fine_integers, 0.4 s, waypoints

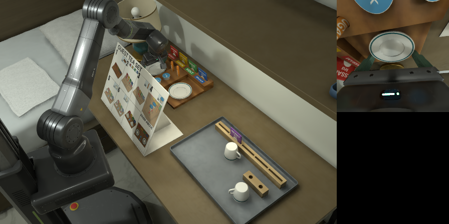R 544 435 30, -5 43 -90, -99 -13 0, 108. Base. Camera 187 -904 1126, 20 66 -72, 92 -38 -10
54412,43513,3022,-21067,18553,4789,10808,0,0,0

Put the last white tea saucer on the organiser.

54402,43487,2922,-21088,18557,4789,11000,-7,10,-1
